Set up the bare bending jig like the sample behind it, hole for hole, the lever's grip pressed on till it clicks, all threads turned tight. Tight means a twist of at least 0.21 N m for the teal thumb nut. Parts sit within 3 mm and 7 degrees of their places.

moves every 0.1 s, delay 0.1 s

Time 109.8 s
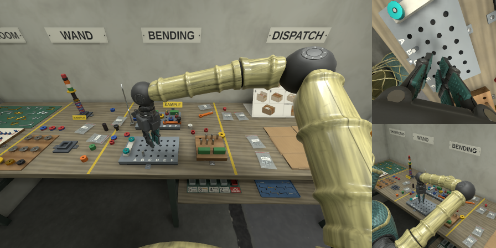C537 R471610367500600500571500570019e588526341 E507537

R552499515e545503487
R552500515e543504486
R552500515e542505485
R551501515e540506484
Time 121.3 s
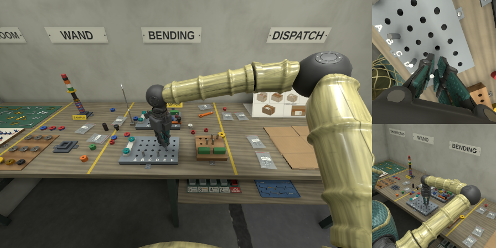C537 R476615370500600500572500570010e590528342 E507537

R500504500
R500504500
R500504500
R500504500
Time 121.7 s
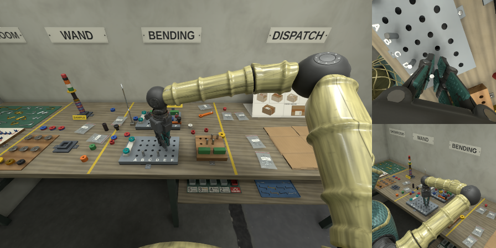C537 R476617370500600500572500570010e590528342 E507537

R500505500
R500504500
R500504500e501505502
R500504500
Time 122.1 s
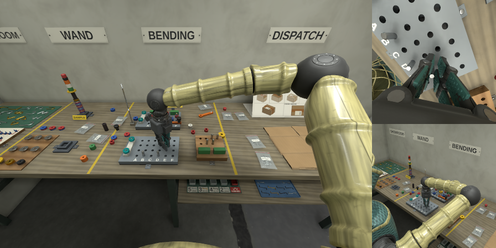C537 R476619370500600500572500570010e590530343 E507537

R500505500
R500505500
hold
hold
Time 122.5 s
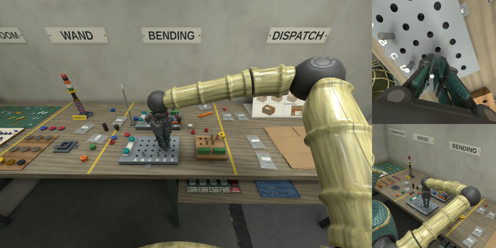C537 R476620370500600500572500570010e589531343 E507537

R500501500500500500510
R500501500500500500508
hold
hold
R500498500
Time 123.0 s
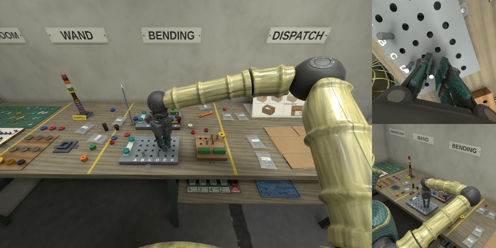C537 R476621370500600500572500570018e589531343 E507537

R501489500
R504480501e505492495
R518477504e519492491
R534481507e532494487
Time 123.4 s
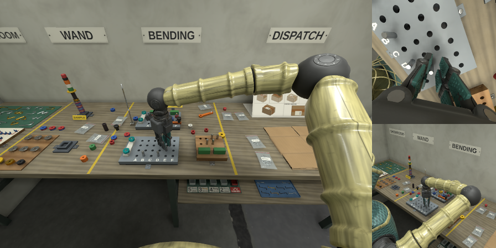C537 R478615370500600500572500570019e594528341 E507537

R544488509e538499486
R546494510e540502485
R547497511e539502484
R548499511e538504483
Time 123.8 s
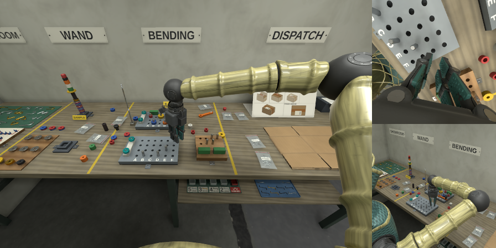C537 R497610375499600500572500570019e611528334 E507537

R548500510e538506482
R546502510e535506482
R540503509e528506485
R532504507e522506488
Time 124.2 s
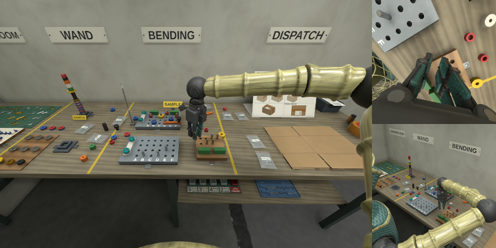C537 R516610379499600500572501570019e623530328 E507537

R523506505
R514508504
R506508502
R501509501
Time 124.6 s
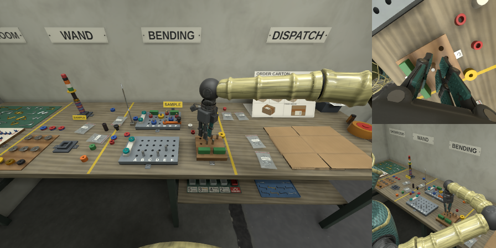C537 R527614381500600500572500570019e631533324 E507537

R499512500
R499514500e501508503
R500512500
R500508500
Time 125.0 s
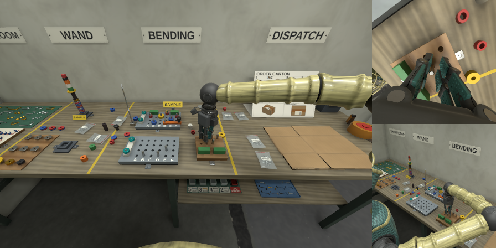C537 R527619381500600500572500570019e631536325 E507537

hold
R499501499
R500500500500500500481
R500500500
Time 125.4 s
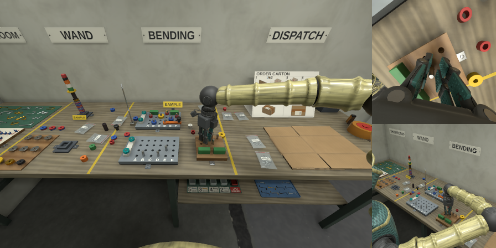C537 R527620381500600500572500570018e631536325 E507537

hold
hold
hold
hold
R499487500
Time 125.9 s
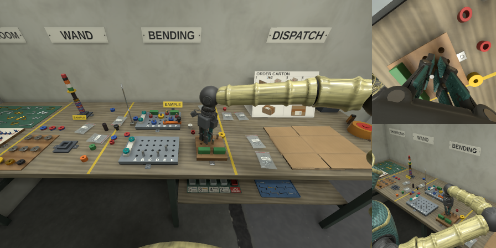C537 R527620381500600500572500570010e631536325 E507537

R495476500500501500500e498489497
R477476499500505500500e484488506
R458485499500510500500e468487516
R447492499500514500500e457487521
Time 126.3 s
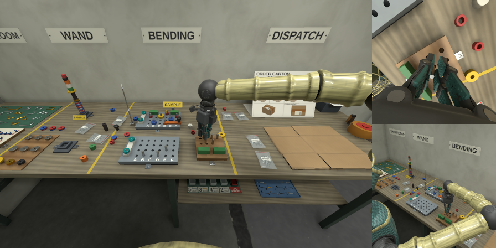C537 R520612381499600500576500566010e623530328 E507537

R445496498500515500500e455490521
R446498499500515500500e453491520
R445499499500516501500e452492518
R445499499501516501500e453493515
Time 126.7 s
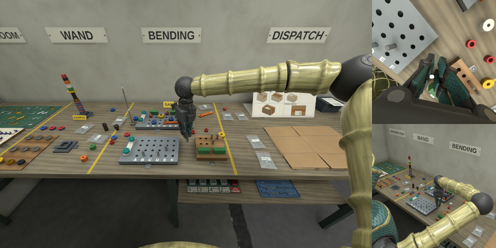C537 R497611381501600499588500547010e602526337 E507537

R445499499501515501500e450494514
R445500499500515501500e450495512
R445500499500515501500e449497510
R446501499500515500500e449498508
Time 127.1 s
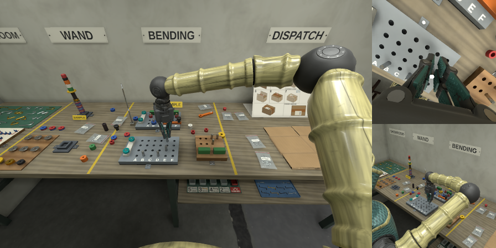C537 R475611381500600500596500527010e585524341 E507537

R447502499500515500500e450499506
R452504499501514501500e455501505
R461506499501511501500e464503503
R476507500500506501500
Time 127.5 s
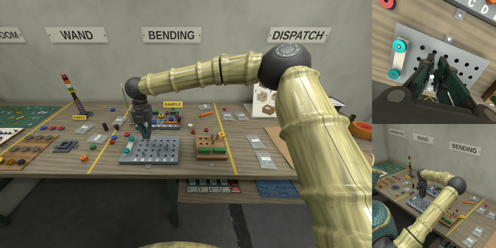C537 R453612380501600500600499505010e563524344 E507537

R487509500500502501500
R496506500
hold
R500499500
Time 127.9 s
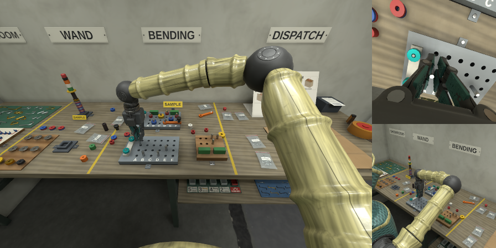C537 R445615380500600500600500499010e556525345 E507537

hold
hold
R501500499
R501501499
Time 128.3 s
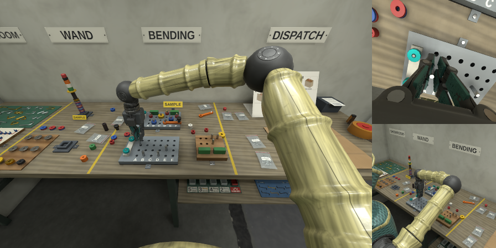C537 R445615380500600500600500499010e556525345 E507537

R500503500
R500504500
R500504500
R500504500
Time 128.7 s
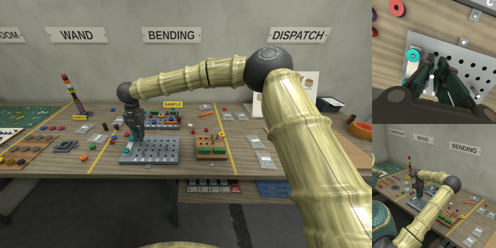C537 R445616380500600500600500499010e556526345 E507537

R500505500
R500505500
R500505499
R500504499e500505502
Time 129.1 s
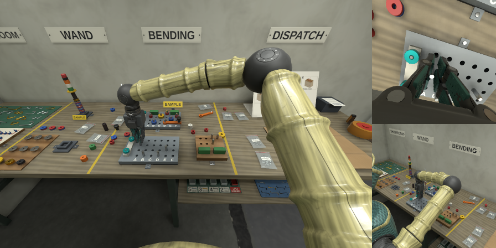C537 R445618380500600500600500499010e556526346 E507537

R500504500
R500504500
hold
R500501500
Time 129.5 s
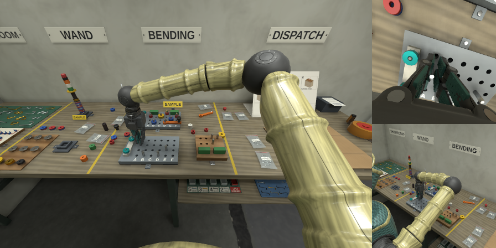C537 R445620380500600500600500499010e556528346 E507537

R500500500
hold
R500500500500501500510
R500500500500501500508
hold
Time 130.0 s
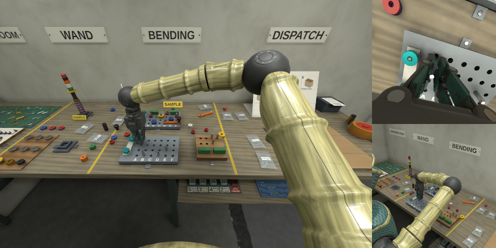C537 R445620380500600500600500498017e556528346 E507537

hold
R500498499
R501488499
R506479500500499500500e507491497
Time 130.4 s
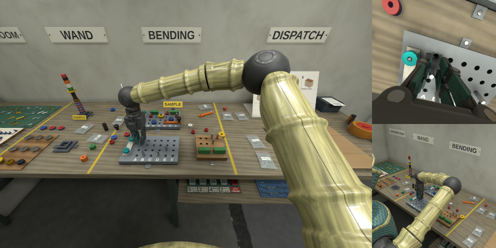C537 R445620380500600500600500498018e556527346 E507537

R521477503500495500500e522492497
R538482506500491500500e537493496
R548488506500489500500e545496495
R550494506500487500500e547501495
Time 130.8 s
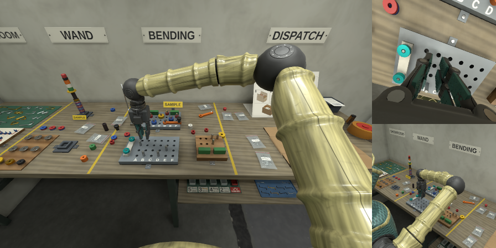C537 R457611382500600500600500508019e571523344 E507537

R550497506500486499500e547503494
R551499507500487499500e546504492
R552500506500487499500e546505491
R552500506500487499500e545506489
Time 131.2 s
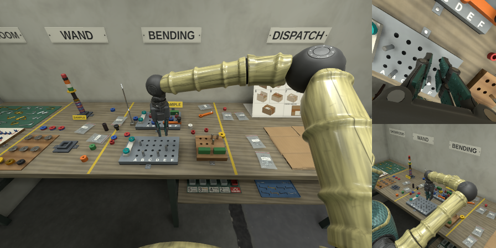C537 R480610384499600501596500528018e592525340 E507537

R551500507500487499500e544507488
R550500506499487500500e542506486
R551499507500486500500e541507485
R551500506500486499500e540508484
